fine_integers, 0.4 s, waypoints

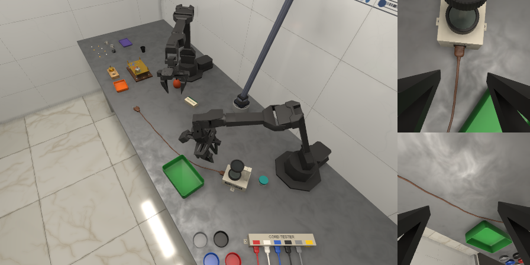R 361 -138 209, 17 26 -95, -71 70 6, 66. L 406 239 140, -19 35 -92, 84 55 4, 45. Camera 757 597 926, -38 -50 -78, -81 58 2
36079,-13783,20915,-11037,26549,2548,6600,40649,23867,14000,-13180,-24574,-3142,4505

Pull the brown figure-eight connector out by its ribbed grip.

38755,-19308,21631,-14761,23263,4075,6600,40142,23873,8817,-13874,-23279,-3798,4105
